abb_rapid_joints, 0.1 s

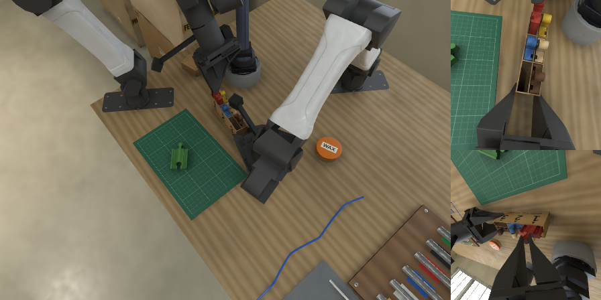R joints 94 -22 132 51 111 -26, 123 -84 96, 33 34 -88, -81 -38 -45, 10. L joints 43 37 92 66 54 64, 216 -26 29, -56 -28 -78, -44 90 -1, 32. Camera 594 -69 647, -48 0 -88, 7 100 -4
T_ROB_R: MoveAbsJ [94.4,-21.8,131.9,50.6,110.8,-26.3], vmax, fine, tool0;
T_ROB_R: g_MoveTo 10.3;
T_ROB_L: MoveAbsJ [43.1,37.1,92.5,66.2,54.2,63.7], vmax, fine, tool0;
T_ROB_L: g_MoveTo 31.8;

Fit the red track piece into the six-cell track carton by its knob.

T_ROB_R: MoveAbsJ [94.3,-21.9,135.5,46.6,110.6,-26.7], vmax, fine, tool0;
T_ROB_R: g_MoveTo 6.7;
T_ROB_L: g_MoveTo 30.9;
